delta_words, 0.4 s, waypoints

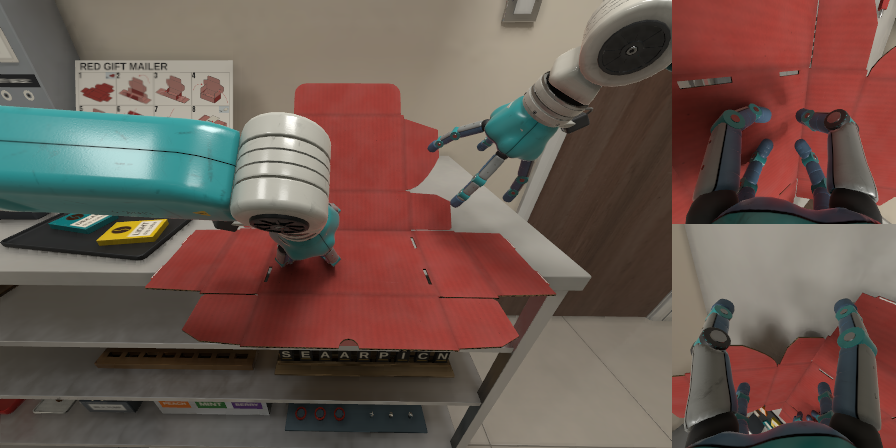R 223 148 409, -22 81 54, -53 37 -76, 126, tips 0 -72 123, 73 0 123, 0 72 123, -73 0 123. L -38 228 325, 0 73 68, -71 -48 52, 40, tips 0 26 123, 28 0 123, 0 -27 124, -27 0 123. Base. Head 0 32. Camera 1055, 0 52 85, 100 0 0

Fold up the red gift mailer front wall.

R right 11 down 15 near 12 tipnear 16 cw 26 tipleft 3t500500500i500500500m500500500r499500501 L left 2 down 11 near 1 tipnear 1 open 17i519500502m500483503r500500500 B500500500
